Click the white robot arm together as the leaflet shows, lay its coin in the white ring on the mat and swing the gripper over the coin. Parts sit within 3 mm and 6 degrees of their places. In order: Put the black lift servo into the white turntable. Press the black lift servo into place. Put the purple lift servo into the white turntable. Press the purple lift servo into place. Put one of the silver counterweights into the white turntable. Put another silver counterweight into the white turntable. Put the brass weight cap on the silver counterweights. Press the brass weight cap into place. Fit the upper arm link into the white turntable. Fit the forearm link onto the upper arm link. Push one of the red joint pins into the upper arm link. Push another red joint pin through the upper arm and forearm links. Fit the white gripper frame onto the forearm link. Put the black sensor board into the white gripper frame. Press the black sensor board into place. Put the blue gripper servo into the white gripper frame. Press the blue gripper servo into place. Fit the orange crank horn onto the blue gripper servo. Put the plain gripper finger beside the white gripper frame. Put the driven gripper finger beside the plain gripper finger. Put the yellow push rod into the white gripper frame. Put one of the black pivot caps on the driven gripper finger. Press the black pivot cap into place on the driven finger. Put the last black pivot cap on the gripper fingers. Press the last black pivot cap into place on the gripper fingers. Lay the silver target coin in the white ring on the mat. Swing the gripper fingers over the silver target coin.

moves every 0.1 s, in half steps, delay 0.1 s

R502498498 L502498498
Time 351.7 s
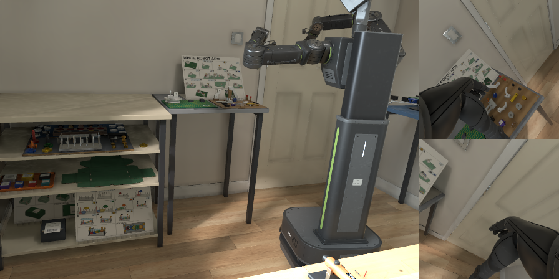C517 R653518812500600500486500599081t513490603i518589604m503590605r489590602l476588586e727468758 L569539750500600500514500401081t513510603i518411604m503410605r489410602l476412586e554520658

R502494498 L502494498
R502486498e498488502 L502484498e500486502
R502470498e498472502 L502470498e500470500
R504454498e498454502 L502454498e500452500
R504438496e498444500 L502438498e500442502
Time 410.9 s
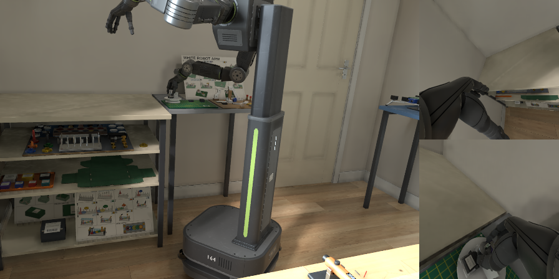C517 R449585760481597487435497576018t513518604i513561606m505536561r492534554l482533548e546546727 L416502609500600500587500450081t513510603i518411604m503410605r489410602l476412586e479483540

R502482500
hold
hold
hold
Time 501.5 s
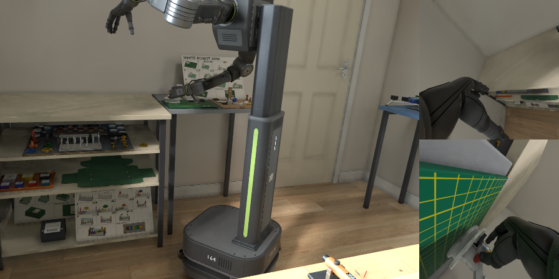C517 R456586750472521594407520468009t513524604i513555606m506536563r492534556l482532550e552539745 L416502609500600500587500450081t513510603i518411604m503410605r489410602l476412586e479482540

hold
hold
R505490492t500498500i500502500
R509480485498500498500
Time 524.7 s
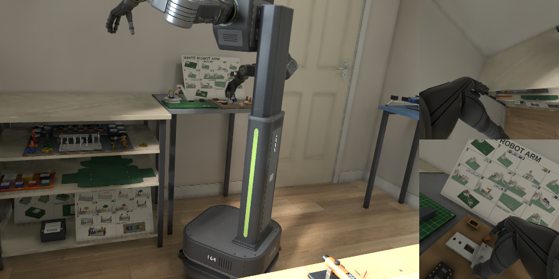C517 R537587788475596493466498594041t512503605i512576605m505537563r491534556l482533550e605535714 L416502609500600500587500450081t513510603i518411604m503410605r489410602l476412586e479482540

R502536500
R500542500
R500540500
R500534500
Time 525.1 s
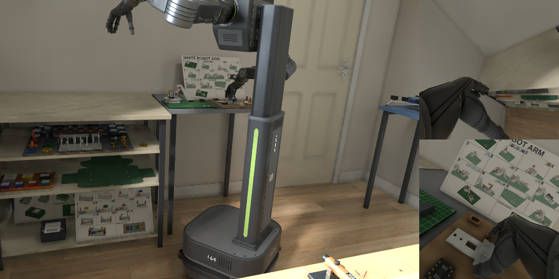C517 R537592788475596493467499594041t512503605i512576605m505537563r491534556l482533550e604536713 L416502609500600500587500450081t513510603i518411604m503410605r489410602l476412586e479482540

R502522500
hold
hold
R502506500
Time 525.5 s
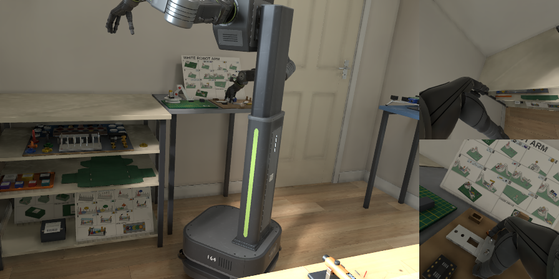C517 R536595788474596493467498594041t512503605i513576605m505537563r491534556l482533550e603537713 L416502608500600500587500450081t513510603i518411604m503410605r489410602l476412586e479482540

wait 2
Rt500504500i500494500
hold
Rt500504500
R502506500498500498500t500503500i500493500
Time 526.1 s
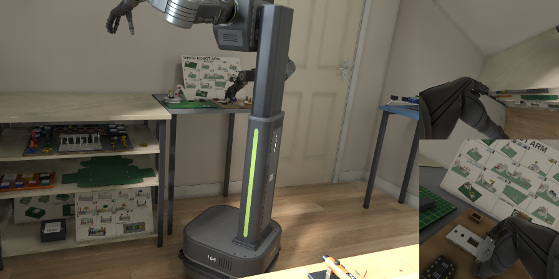C517 R536595788474596494467497594038t512505605i513575605m505537563r491534556l482533550e603537713 L416502608500600500587500450081t513510603i518411604m503410605r489410602l476412586e479482540

Rt500503500
Rt500503500
Rt500503500i500493501
Rt500503500
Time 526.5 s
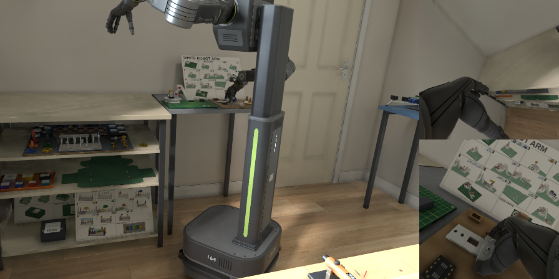C517 R536595788474596494467497594034t512508605i513574605m505537563r491534556l482533550e602537713 L416502608500600500587500450081t513510603i518411604m503410605r489410602l476412586e479482540

Rt500503500
R502506498t500504500i500495500
Rt500501500i500498500
Rt501505500i501493500m500500498r500500498l500500499
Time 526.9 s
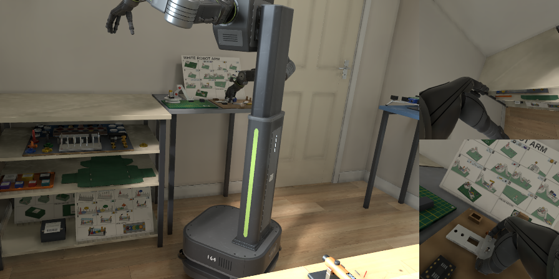C517 R536595788474596494467497594032t512511605i513573605m505537563r491534556l482533550e602537713 L416502608500600500587500450081t513510603i518411604m503410605r489410602l476412586e479482540

Rt501509499i501488500m500500497l500500498
Rr500500497
Rt501508499i501487500m500500497l501500498
Rm500500497r500500498l501500498
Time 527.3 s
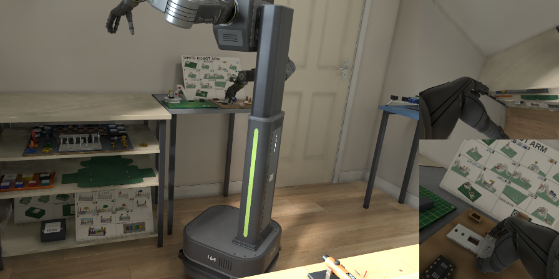C517 R537595788474597494467497594030t513513605i513574605m505537560r491534553l482533548e602537713 L416502608500600500587500450081t513510603i518411604m503410605r489410602l476412586e479482540

Rr500500498
Rt500508499i500487499m500500497r500500498l500500498
Rr500500498l500500498
hold
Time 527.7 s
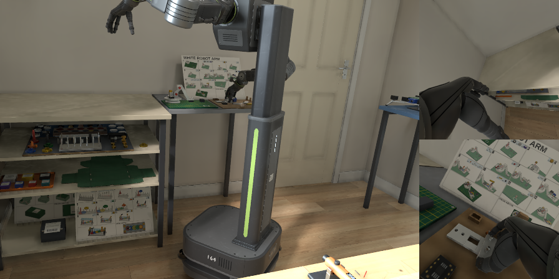C517 R537595788474597494467497594030t513513604i513573605m505537556r492533551l482533546e602537713 L416502608500600500587500450081t513510603i518411604m503410605r489410602l476412586e479482540

Rm500500498r500501498l500501498
hold
hold
R502488500498500500500m500501498r500501498l500501499
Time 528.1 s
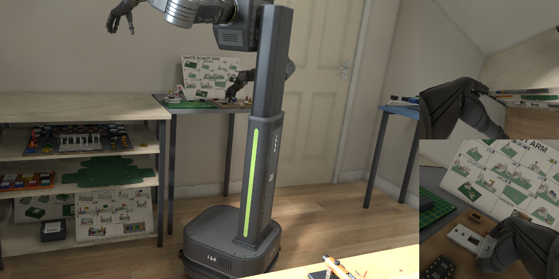C517 R536595788474597494467497594030t512512604i512573605m506537554r492534549l482534544e602537713 L416502608500600500587500450081t513510603i518411604m503410605r489410602l476412586e479482540

R498470500500500500500
R482448496
R461434488
R424438477
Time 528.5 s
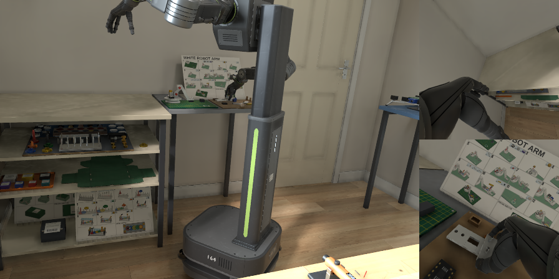C517 R535591788475597494467497594031t512512604i512572605m506538552r492535547l482535543e603537713 L416502609500600500587500450081t513510603i518411604m503410605r489410602l476412586e479482540

R391448465
R367466457
R360480454500502502500
R366492455
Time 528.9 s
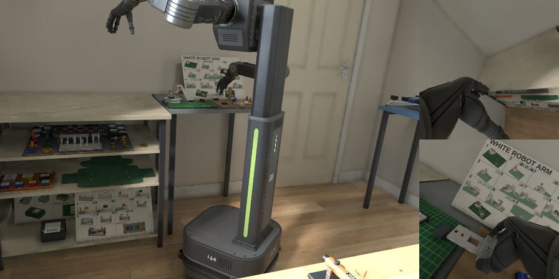C517 R519583783475597494467497594031t512512604i512572605m506538552r492535547l482535543e595542712 L416502609500600500587500450081t513510603i518411604m503410605r489410602l476412586e479482540

R379500460e413532504
R399506466e436518516
R420510474e452512518
R447516483e467508511
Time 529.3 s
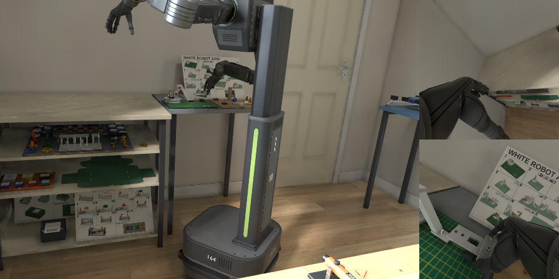C517 R500583777474596494468497595031t512512604i512572605m506538552r492535547l482535543e581548712 L416502609500600500587500450081t513510603i518411604m503410605r489410602l476412586e479482540

R471520489
R487516493t500510499i502488500r500501499
hold
hold
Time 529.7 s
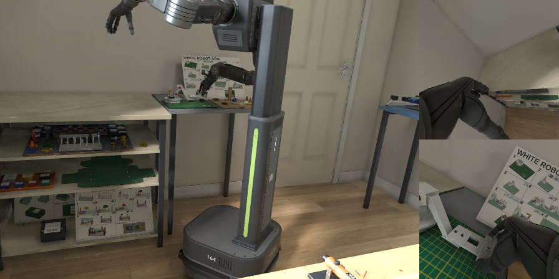C517 R495586775474596494468497595031t512511605i513571605m506538552r492535547l482535543e577549713 L416502609500600500587500450081t513510603i518411604m503410605r489410602l476412586e479482540

R502500500
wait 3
R504500498498504500500
R506502497496508502500e502498498
R506502497496510502500
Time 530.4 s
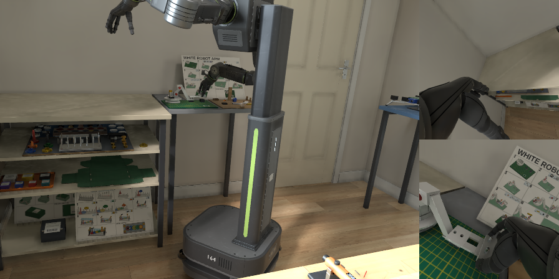C517 R495586775474596494468497595031t512511605i514571606m506538552r492536547l482535543e576549713 L416502609500600500587500450081t513510603i518411604m503410605r489410602l476412586e479482540

R506500497
R504502498e506498503
R502506498e509496511
R502510500e511496513
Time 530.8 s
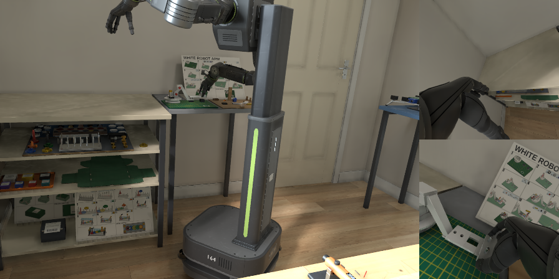C517 R495587774473596494472499596031t512511605i514571606m506538552r492536547l482535543e577549712 L416502609500600500587500450081t513510603i518411604m503410605r489410602l476412586e479482540

R502512500
R504514502
R502514500
R502512500t502511499i500489499
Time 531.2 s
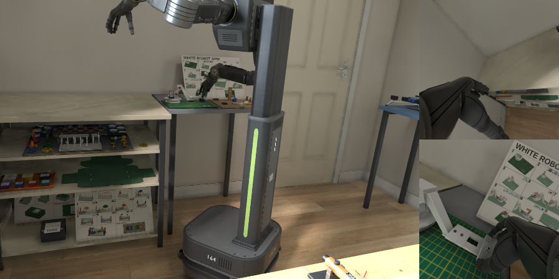C517 R495588774473596494473499596031t512511605i514571606m506538552r492536547l482535543e578548714 L416502609500600500587500450081t513510603i518411604m503410605r489410602l476412586e479482540

hold
hold
hold
hold
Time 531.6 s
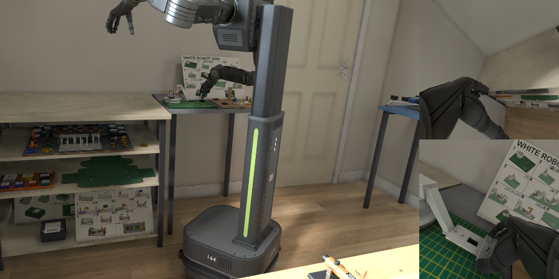C517 R495590774473596494473499596031t513511605i513571605m506538552r492536547l482535543e578549714 L416502609500600500587500450081t513510603i518411604m503410605r489410602l476412586e479482540

Rt500506500i500495500
Rt499500500i500500501
Rt500499500i500501500
Rt500499500i500501500
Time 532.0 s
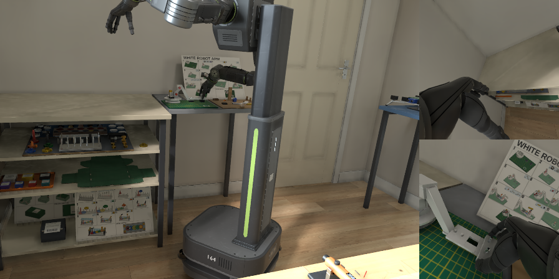C517 R495590774473596494473499596032t512510605i513572606m506538552r492536547l482535543e578549714 L416502609500600500587500450081t513510603i518411604m503410605r489410602l476412586e479482540

Rt500498500i500502500
Rt500497500i500503500
hold
Rt501496500i500500499m500499504r500500502l500500502
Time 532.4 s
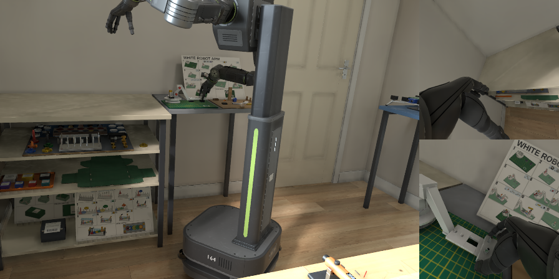C517 R495590774473596494473499596036t512508605i513575606m506538552r492536547l482535543e578549714 L416502609500600500587500450081t513510603i518411604m503410605r489410602l476412586e479482540

Ri500499500m500498506r500499503l500499503
Rm500498506r500498506l500498505
Rm500500505r500499503
Rm500501504l500500503
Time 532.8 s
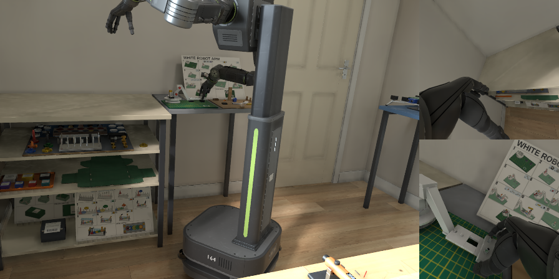C517 R495590774473596494473499596038t513505605i513574606m506536558r492534551l482533547e578549714 L416502609500600500587500450081t513510603i518411604m503410605r489410602l476412586e479482540

Rm500501503r500500502l501500501
Rl501500501
Rl501500501
Rm500500501r500500502l500500501
Rl500500501
hold
Rr500500501
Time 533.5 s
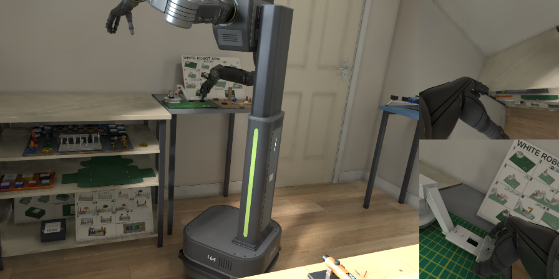C517 R495590774473596494473499596039t513504605i513574606m505537563r492534555l482533550e578549714 L416502609500600500587500450081t513510603i518411604m503410605r489410602l476412586e479482540

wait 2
R502488500
R502476500
R504462500
R504458500
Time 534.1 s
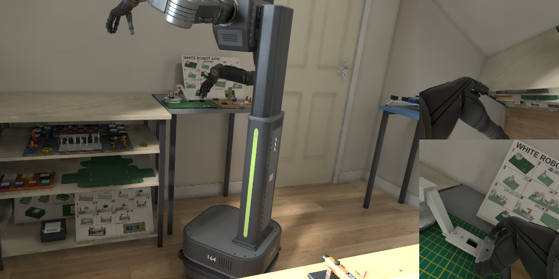C517 R495588774473596494473499596039t513504605i513574606m505537563r492534555l482533550e578548714 L416502609500600500587500450081t513510603i518411604m503410605r489410602l476412586e479482540

R504466500
hold
hold
hold
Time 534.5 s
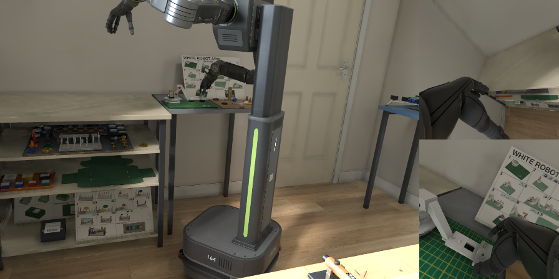C517 R495583774473596494473499596039t513504605i513574606m505537563r492534555l482533550e578548715 L416502609500600500587500450081t513510603i518411604m503410605r489410602l476412586e479482540

hold
R492494499500500498500t500501500i500498500
R480490494503500494500t500507500i500493500
R463490488505500486500t500510500i500489500
R447492483506500476500t500510500i500489500
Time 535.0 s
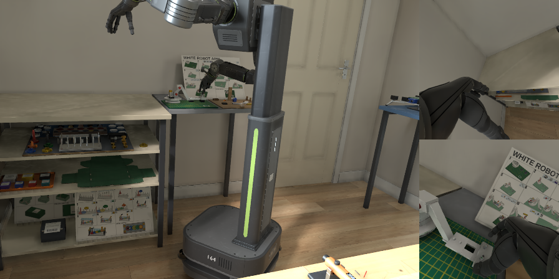C517 R494582774474596494473499596036t513506605i513572606m505537563r492534555l482533550e577548715 L416502609500600500587500450081t513510603i518411604m503410605r489410602l476412586e479482540

R434500480509500471500t500509500i500488500
R430506479509500469500t499509500i500487500
R441518482509500471500t500509500i500493500
R457526486508500477500t500511500i500493500
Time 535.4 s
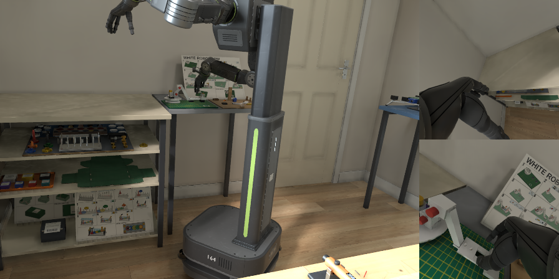C517 R485582771487599498472499596017t513517605i513557606m506537563r492534555l482533550e565550716 L416502609500600500587500450081t513510603i518411604m503410605r489410602l476412586e479482540

R477528492506500484500t501511497i502487496m500500499r500500499
R490524497t500501500i500497500m499500500r500499500
R498516498502500496500t500503499i500497499
R500508500t501515495i502488495m500500499r500500499l500500499
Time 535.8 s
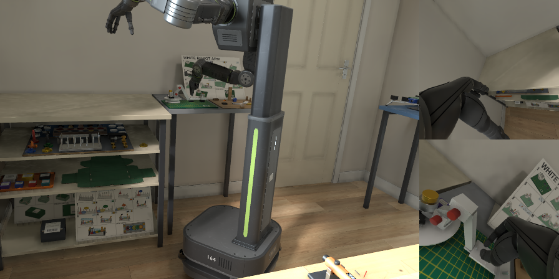C517 R480586769498600501472498596000t513529604i514545604m505537562r492534555l482533550e557550716 L416502609500600500587500450081t513510603i518411604m503410605r489410602l476412586e479482540

Rt500501500i500503500m501500500r500501500l500500501
Rl500500501
Ri499508502m500500501r500500501l500500501
hold
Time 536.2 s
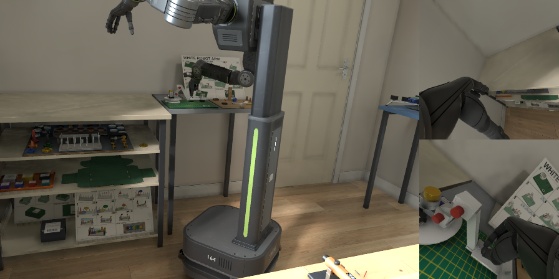C517 R480588769499600502472498596000t513531603i514547604m506537562r492534555l482533550e557550716 L416502609500600500587500450081t513510603i518411604m503410605r489410602l476412586e479482540

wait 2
R504502500
R502506500
R502510500
R502512500
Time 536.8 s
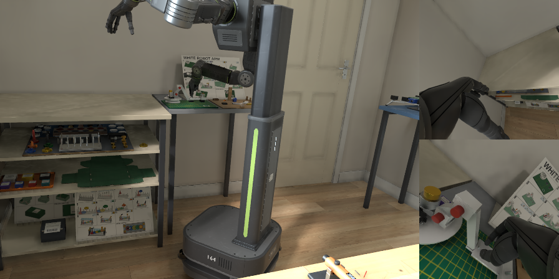C517 R480588769499600502472498596003t513528604i513551605m505537563r492534556l482533550e557550716 L416502609500600500587500450081t513510603i518411604m503410605r489410602l476412586e479482540

R502512500
R502512500
R502512500t500501500i500499500
R504516502t500507498i501493498m500500498r500500499l501500499
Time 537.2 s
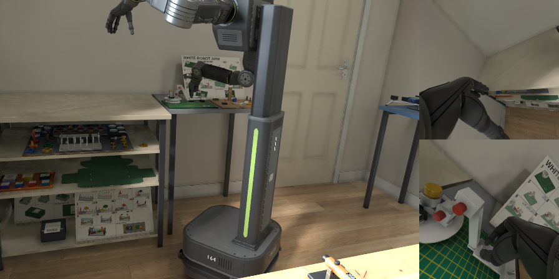C517 R480589769499600502472498596003t513528604i513551605m505537563r492534556l482533550e557550716 L416502608500600500587500450081t513510603i518411604m503410605r489410602l476412586e479482540

R504516502t501513495i502487495m500500497r500500497l501500498
R504514502t502516494i503484493
R504506502t501513495i502488495m500500497l501500498
R502494502t501512496i501491496m500500497r500500498l500500498
